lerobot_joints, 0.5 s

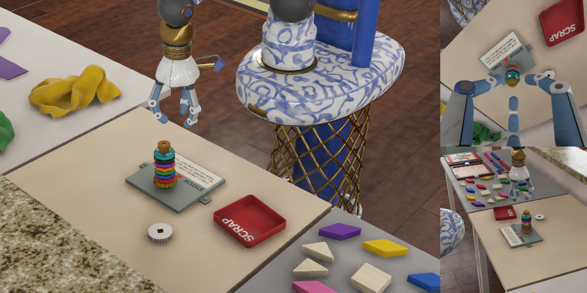R joints -20 24 -19 106 10 51 -29, 498 31 199, 1 0 -100, 91 41 1, 46, tips 0 -31 147, 27 15 146, -27 15 146. Torso joints 489. Base. Camera 1387 925 980, -62 -54 -56, -66 75 2
{"j1.pos": -19.7, "j2.pos": 23.7, "j3.pos": -19.5, "j4.pos": 106.4, "j5.pos": 10.1, "j6.pos": 51.1, "j7.pos": -28.7, "grip.pos": 32, "thumb_x.pos": 0.0, "thumb_y.pos": -31.0, "thumb_z.pos": 146.6, "index_x.pos": 26.6, "index_y.pos": 15.4, "index_z.pos": 146.4, "middle_x.pos": -26.6, "middle_y.pos": 15.4, "middle_z.pos": 146.4, "t1.pos": 488.7, "forward.pos": 0.0, "left.pos": 0.0, "turn_left.pos": 0.0}

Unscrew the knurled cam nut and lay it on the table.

{"j1.pos": -20.4, "j2.pos": 25.4, "j3.pos": -21.6, "j4.pos": 105.9, "j5.pos": 12.4, "j6.pos": 50.2, "j7.pos": -18.9, "grip.pos": 29, "thumb_x.pos": 0.0, "thumb_y.pos": -28.3, "thumb_z.pos": 146.5, "index_x.pos": 24.0, "index_y.pos": 13.8, "index_z.pos": 146.2, "middle_x.pos": -24.1, "middle_y.pos": 13.8, "middle_z.pos": 146.2, "t1.pos": 488.7, "forward.pos": 0.0, "left.pos": 0.0, "turn_left.pos": 0.0}
